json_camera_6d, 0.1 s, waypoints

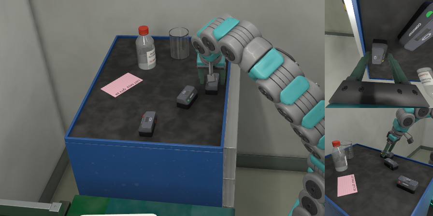R 161 -89 1415, 13 45 89, -98 -5 17, 54. Camera 1686, -7 -79 -61
{"arm": {"position": [0.161, -0.089, 1.415], "rotation": [-0.122, 0.893, -0.433, -0.984, -0.052, 0.170], "gripper": 0.054}}

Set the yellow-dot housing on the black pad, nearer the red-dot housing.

{"arm": {"position": [0.162, -0.079, 1.423], "rotation": [-0.121, 0.892, -0.435, -0.984, -0.051, 0.169], "gripper": 0.050}}
